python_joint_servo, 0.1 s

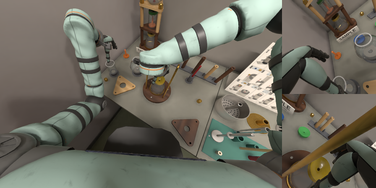R joints 114 36 -103 117 -139 111 -67, 433 -71 923, -1 0 -100, 71 -70 -1, 60, tips 12 -9 104, 13 88 104, 5 39 71. L joints 47 4 9 115 69 -153 63, 531 185 972, 0 0 -100, -99 17 0, 81, tips 13 10 103, 18 -89 104, 3 -90 105. Torso joints 219. Base. Head 4 55. Camera 142 5 1320, 43 4 -90, 7 -100 -1
right.servo_j([1.993, 0.622, -1.789, 2.045, -2.428, 1.936, -1.161])
right.gripper.move(0.060)
right.move_thumb(0.012, -0.009, 0.104)
right.move_index(0.013, 0.088, 0.104)
right.move_middle(0.005, 0.039, 0.071)
left.servo_j([0.825, 0.066, 0.154, 2.010, 1.211, -2.679, 1.095])
left.gripper.move(0.081)
left.move_thumb(0.013, 0.010, 0.103)
left.move_index(0.018, -0.089, 0.104)
left.move_middle(0.003, -0.090, 0.105)
torso.move(0.219)
base.move(0.000, 0.000, 0.000)
head.move(0.066, 0.966)

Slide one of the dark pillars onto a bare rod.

right.gripper.move(0.061)
right.move_thumb(0.012, -0.011, 0.104)
right.move_index(0.013, 0.089, 0.104)
right.move_middle(0.006, 0.037, 0.063)
